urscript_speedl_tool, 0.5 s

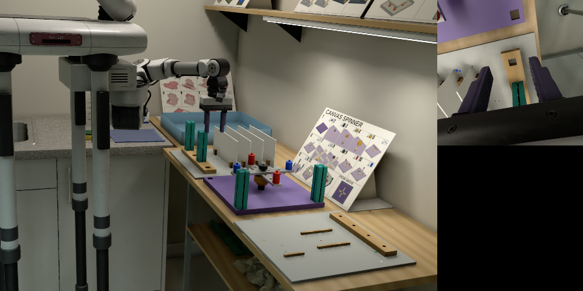R 13 447 1826, 0 100 0, -94 0 -35, 48. Base. Camera 644, 2 27 96, 100 -6 0

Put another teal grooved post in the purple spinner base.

speedl(in_tool([-0.237, -0.014, 0.003, 0.00, 0.01, 0.00]), a=5)
rq_move(145)
set_base([0.000, 0.000, 0.000])
